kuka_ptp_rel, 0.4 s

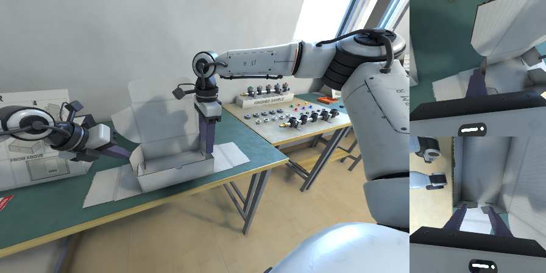R joints 129 43 -123 91 -63 85 -37, 487 -264 88, 1 -1 -100, 97 -24 1, 65. L joints 114 22 -118 83 -61 39 32, 598 -11 61, 33 -50 -80, -38 -84 38, 0. Torso joints 195. Base. Head -32 33. Camera 143 -46 385, 71 -44 -55, -53 -85 0

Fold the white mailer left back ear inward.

R: GRIP(66.3)
L: PTP_REL {A1 3.99, A2 -11.82, A3 -3.02, A4 -1.72, A5 -3.60, A6 0.66, A7 14.07}
L: GRIP(1.4)
